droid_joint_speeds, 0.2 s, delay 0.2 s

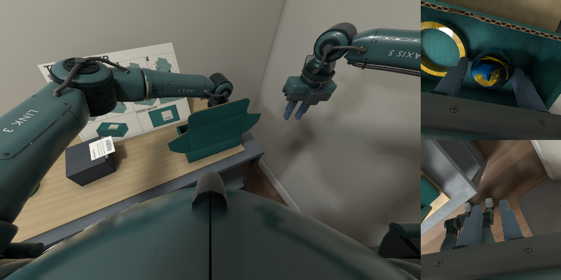R joints 107 52 -111 100 -81 80 45, 474 -260 167, 1 1 -100, 1 -100 -1, 26. L joints 87 3 -108 68 -86 72 88, 498 -26 43, 0 0 -100, 39 -92 0, 63. Torso joints 460. Base. Head 0 52. Camera 105 0 511, 62 0 -79, 0 -100 0

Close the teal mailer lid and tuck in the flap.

[0.00, 0.00, 0.00, -0.01, 0.00, 0.00, 0.00, 0.77, 0.44, 0.11, 0.27, 0.21, 0.26, 0.41, 0.04, 0.43, 0.000, 0.000, 0.000, 0.00, 0.00, 0.00]
